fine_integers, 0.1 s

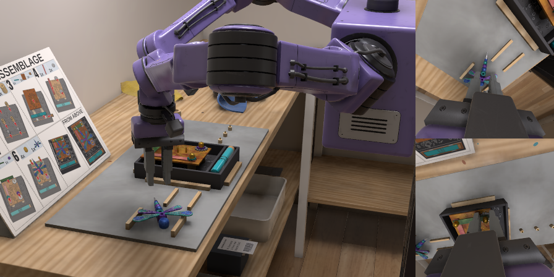R 529 9 71, 0 0 -100, 1 -100 0, 22. L 430 258 88, 0 0 -100, -85 -53 0, 22. Base. Camera 11 1278 597, 28 -89 -36, -95 -30 1
52919,915,7051,-31406,-207,4,2176,43007,25847,8798,-27433,15217,31,2200,0,0,0

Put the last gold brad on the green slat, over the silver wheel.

52881,909,7062,-31403,-199,3,2513,43003,25839,8805,-27431,15217,29,2200,1,0,-1
